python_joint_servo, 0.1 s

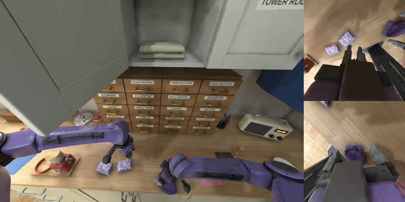R joints 56 52 92 135 -109 -82 58, 343 -67 855, 21 29 -93, 78 -62 -2, 94. L joints 103 47 74 125 -62 -91 62, 400 114 962, 5 -5 -100, -68 -73 0, 20. Torso joints 776. Base. Head -2 37. Camera 137 -3 1506, 80 -3 -60, -4 -100 0
right.servo_j([0.986, 0.911, 1.604, 2.365, -1.905, -1.432, 1.018])
right.gripper.move(0.094)
left.servo_j([1.793, 0.813, 1.285, 2.184, -1.089, -1.582, 1.075])
left.gripper.move(0.020)
torso.move(0.776)
base.move(0.000, 0.000, 0.000)
head.move(-0.036, 0.646)

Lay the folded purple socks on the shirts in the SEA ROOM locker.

right.servo_j([0.883, 1.074, 1.624, 2.425, -2.108, -1.131, 0.739])
left.servo_j([1.794, 0.813, 1.285, 2.184, -1.088, -1.583, 1.076])
head.move(-0.036, 0.643)
